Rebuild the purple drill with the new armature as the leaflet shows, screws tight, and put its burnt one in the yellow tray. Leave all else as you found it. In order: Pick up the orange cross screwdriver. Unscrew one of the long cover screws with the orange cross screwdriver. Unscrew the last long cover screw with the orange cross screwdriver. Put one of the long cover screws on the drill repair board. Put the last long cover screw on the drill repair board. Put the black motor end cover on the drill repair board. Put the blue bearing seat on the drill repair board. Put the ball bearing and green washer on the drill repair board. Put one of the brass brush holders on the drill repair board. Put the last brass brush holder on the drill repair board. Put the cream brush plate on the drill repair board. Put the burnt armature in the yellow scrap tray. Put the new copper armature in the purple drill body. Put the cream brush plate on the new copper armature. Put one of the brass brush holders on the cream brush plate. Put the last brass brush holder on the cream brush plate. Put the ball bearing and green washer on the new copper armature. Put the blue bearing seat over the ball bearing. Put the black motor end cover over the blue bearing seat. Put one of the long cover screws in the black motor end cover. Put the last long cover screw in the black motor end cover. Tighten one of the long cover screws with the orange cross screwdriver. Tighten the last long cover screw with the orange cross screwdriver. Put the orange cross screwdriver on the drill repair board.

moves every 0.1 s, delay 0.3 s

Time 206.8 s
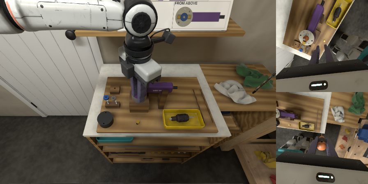C551 R598546316500600500600500501033e633512259 L505596316500600500565500424021e432521302 E500552

L500549496500492500500e505524503
L500545498e504523502
L500537500500499499500e503519501
L500526500
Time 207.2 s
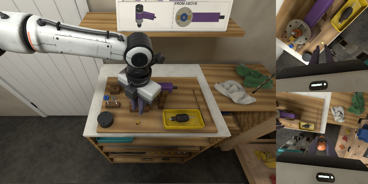C551 R598546316500600500600500501033e633513259 L505615312500600500581500441021e433531303 E500552

L500516500
L500508500
L500503500
hold
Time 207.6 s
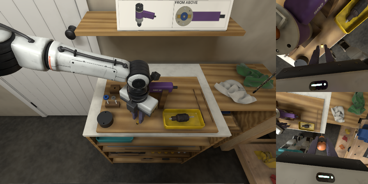C551 R598546316500600500600500501033e633512259 L505629312500600500582500443021e434537303 E500552

hold
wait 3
L500504500500501500500
L500508499
L500509499
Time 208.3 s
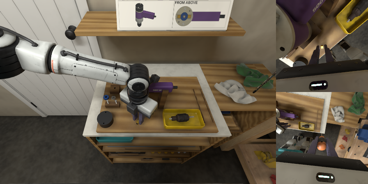C551 R598546316500600500600500501033e633512259 L505630312500600500582500442021e434537304 E500552

L500508500
L500505500
hold
hold
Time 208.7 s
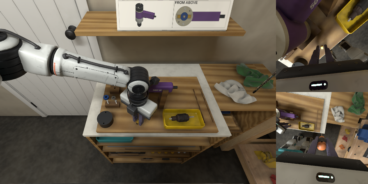C551 R598546316500600500600500501033e633512259 L505634312500600500581500442021e435539304 E500552

L500500500500500500486
hold
hold
hold
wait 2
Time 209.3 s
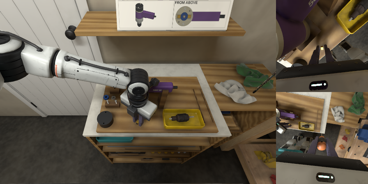C551 R598546316500600500600500501033e633512259 L505635312500600500581500442015e435540303 E500552

hold
L500499500500500500496
hold
L500500500
hold
L500496500
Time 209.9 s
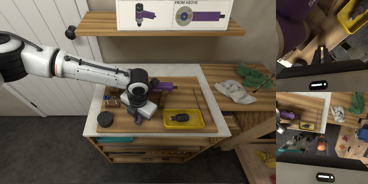C551 R598546316500600500600500501033e633512259 L505634312500600500581500442010e435540304 E500552

L500489500
L500479500
L500468500
L500457501500502500500e495475499
L499451501500504501500e496471498
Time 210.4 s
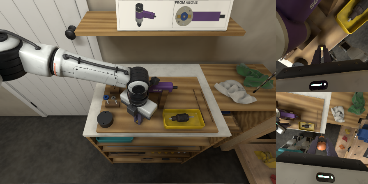C551 R598546316500600500600500501033e633512259 L505631312500600500581500442010e434537303 E500552

L500450503499507501500e496472497
L500452506499512500500
L500456509500515500500
L500462509500517501500
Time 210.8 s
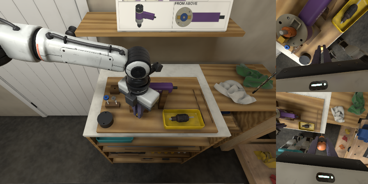C551 R598546316500600500600500501033e633513259 L505612313500600501579500438010e432526303 E500552

L502468510500518501500
L503474513500517500500
L504481516500517500500
L505488517500518500500
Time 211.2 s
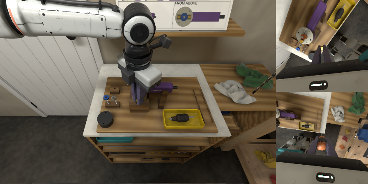C551 R598546316500600500600500501033e633512259 L505593316500600500561500421010e432519301 E500552

L506493519500518500500
L507497521501518500500e514499502
L508499522501518500500
L508499523501518500500
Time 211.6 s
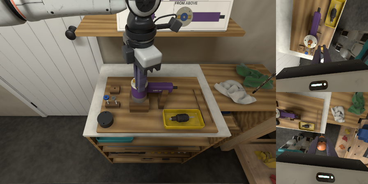C551 R598546316500600500600500501032e633512259 L507585323500600499538499407010e436518302 E500552

L506505521501516500500
L505512516501513500500
L503516510501508500500
L501514504
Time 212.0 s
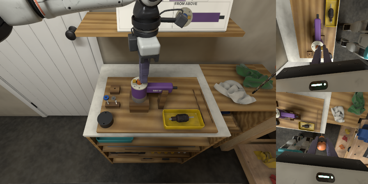C551 R598547316500600500600500501032e633513259 L510585333500600499511499401010e442520303 E500552

L500509501
L500504500
hold
hold
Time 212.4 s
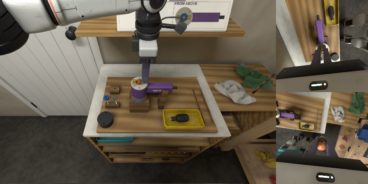C551 R598546316500600500600500501032e633513259 L511591337500600500501500400010e444523303 E500552

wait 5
L500501499
hold
L499503500
L499504500
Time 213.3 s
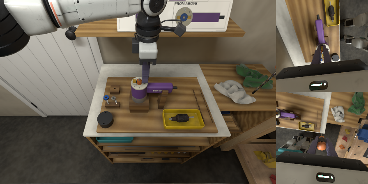C551 R598546316500600500600500501032e633513259 L511592337500600500501500400010e444524303 E500552

L500504500
L500503500
L500503500
L500503500
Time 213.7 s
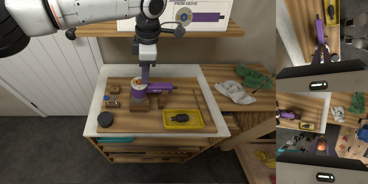C551 R598546316500600500600500501032e633513259 L511593337500600500501500400010e443524304 E500552

hold
hold
L500500500
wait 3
L500500500500500500511
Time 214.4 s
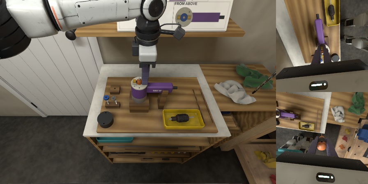C551 R598546316500600500600500501032e633513259 L511594337500600500501500400010e443525304 E500552

hold
hold
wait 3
L500498500
L500492500
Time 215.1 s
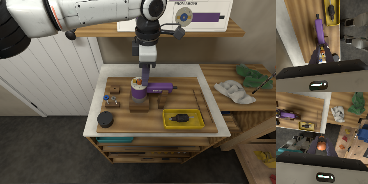C551 R598546316500600500600500501032e633513259 L511594337500600500501500400021e443525304 E500552

L496486501500500500512
L488484503
L476486505
L462493508
L453501510e462501495
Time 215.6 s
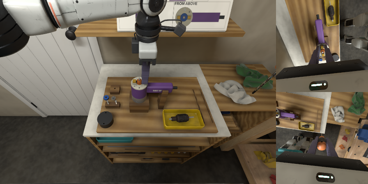C551 R598546316500600500600500501032e633513259 L509590337500600500501500400021e441522303 E500552

L452512511e464504494
L456522510
L463533509
L469540509
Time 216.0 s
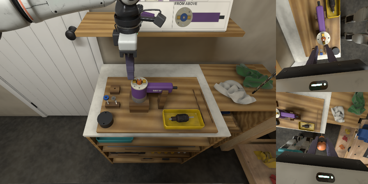C551 R598546316500600500600500501032e633513259 L492588341500600501501501400033e426523301 E500552

L475545507
L482547505e490521497
L489549503e497519499
L495547501
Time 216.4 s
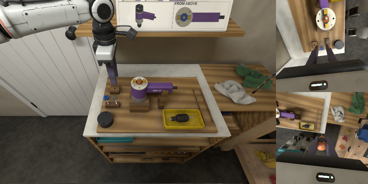C551 R598546316500600500600500501032e633513259 L476603344500600500501500400033e416532299 E500552

L499540500
L500531500
L500521500
L500511500
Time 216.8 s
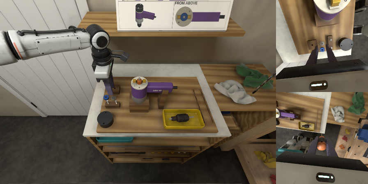C551 R598546316500600500600500501032e633512259 L472624345500600500501500400033e416541298 E500552

L500504500
hold
hold
hold
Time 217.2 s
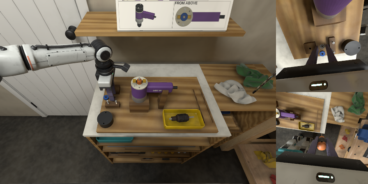C551 R598546316500600500600500501032e633512259 L472632345500600500501500400033e417544298 E500552

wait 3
L500503500
L500507500
L500509500
L500508500
hold
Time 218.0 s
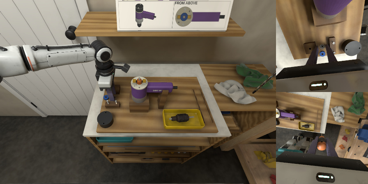C551 R598546316500600500600500501032e633512259 L472633345500600500501500400033e417545299 E500552

hold
L500500500500501500482
hold
hold
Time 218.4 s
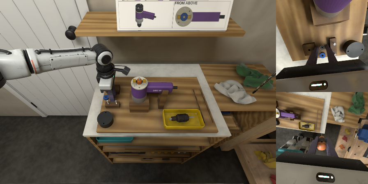C551 R598546316500600500600500501032e633512259 L472636345500600500501500400033e418546298 E500552

hold
hold
hold
L500500500500500500492
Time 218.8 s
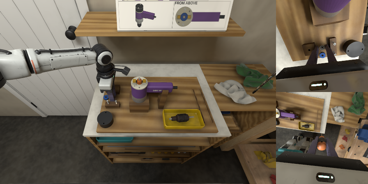C551 R598546316500600500600500501032e633512259 L472636345500600500500500400021e418546298 E500552

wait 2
L500493500
L500485500
L500475500
L500466499e495480500
L501458499e496477500
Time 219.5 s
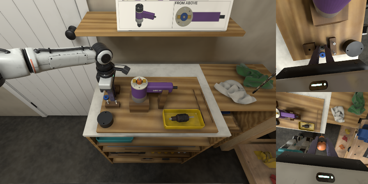C551 R598546316500600500600500501032e633512259 L472633345500600500500500400021e417544298 E500552

L503454499499500500500e497477500
L508453498e501477500
L514454496e507478502
L519455495e512478503
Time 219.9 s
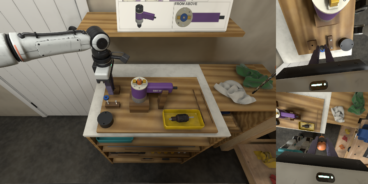C551 R598547317500600500600500501032e633513259 L473615345500600501500501400021e415536298 E500552

L524458494
L529462492
L533467491
L538478490
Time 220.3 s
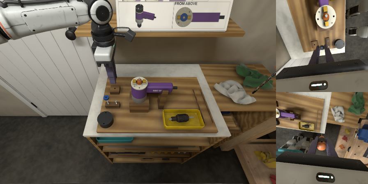C551 R598546316500600500600500501032e633512259 L481595343500600500500500400021e420526299 E500552

L541490489
L537497490e529495504
L528502493e521497502
L516506496
